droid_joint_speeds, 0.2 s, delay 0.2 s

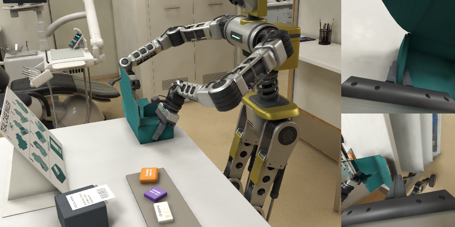R joints 74 50 -98 60 138 -70 -12, 501 -268 891, -5 68 -73, 7 -73 -68, 0. L joints 67 31 -95 108 33 -76 93, 475 84 875, 54 0 -84, 10 -99 7, 9. Torso joints 455. Base. Camera 700 1446 1502, -19 -91 -36, -97 23 -5

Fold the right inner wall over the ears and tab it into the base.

[-0.36, -0.04, 0.37, 0.15, 0.40, 0.21, -0.42, 0.63, 0.02, -0.07, -0.02, -0.05, 0.03, -0.09, -0.04, 1.00, 0.000, 0.000, 0.000, 0.00]
